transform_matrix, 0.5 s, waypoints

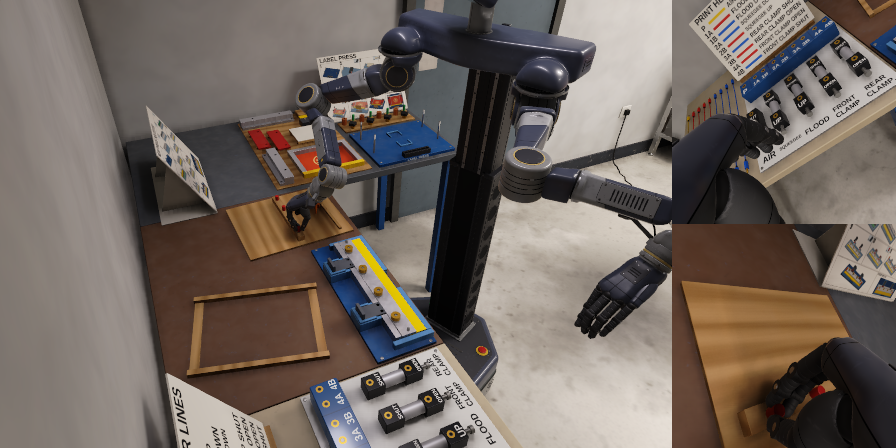R 412 -327 49, -1 0 -100, 35 -94 0, 3, tips 15 37 124, 24 56 126, 6 56 125, -10 42 56, -22 42 51. L 401 559 274, 0 0 -100, -92 38 0, 96, tips 15 12 123, 21 -106 124, 4 -106 125, -13 -107 122, -28 -104 102. Base. Camera 1257 632 1014, -58 -55 -60, -68 73 -1
right matrix: 0.936 0.352 -0.007 0.412 0.352 -0.936 -0.005 -0.327 -0.008 0.002 -1.000 0.049; gripper: 0.003; thumb: 0.015 0.037 0.124; index: 0.024 0.056 0.126; middle: 0.006 0.056 0.125; ring: -0.010 0.042 0.056; little: -0.022 0.042 0.051
left matrix: -0.385 -0.923 -0.004 0.401 -0.923 0.385 -0.002 0.559 0.003 0.003 -1.000 0.274; gripper: 0.096; thumb: 0.015 0.012 0.123; index: 0.021 -0.106 0.124; middle: 0.004 -0.106 0.125; ring: -0.013 -0.107 0.122; little: -0.028 -0.104 0.102
base: 0.000 0.000 0.000

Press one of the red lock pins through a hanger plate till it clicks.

right matrix: 0.849 0.528 -0.006 0.427 0.528 -0.849 -0.001 -0.263 -0.005 -0.002 -1.000 0.086; gripper: 0.000; thumb: 0.016 0.048 0.121; index: 0.022 0.047 0.123; middle: 0.006 0.051 0.123; ring: -0.010 0.043 0.056; little: -0.021 0.041 0.051
left matrix: -0.384 -0.923 -0.004 0.401 -0.923 0.384 -0.003 0.559 0.004 0.002 -1.000 0.274
base: 0.000 0.000 0.001
